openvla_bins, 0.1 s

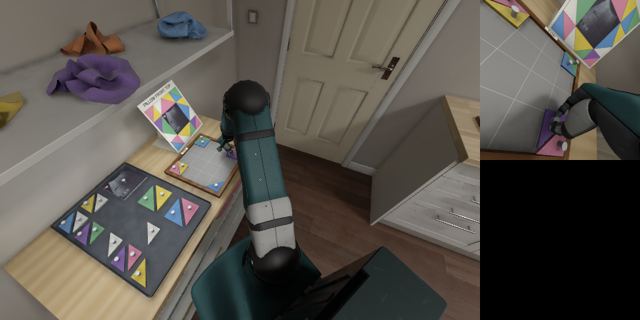R -54 -42 989, 33 64 70, -61 -42 67, 3, tips 15 34 125, 16 60 125, 7 44 71. Base. Camera 769, 0 -65 -76

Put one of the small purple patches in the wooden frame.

128 128 128 128 128 128 0 128 128 128 128 128 128 128 128 128 128 128 128
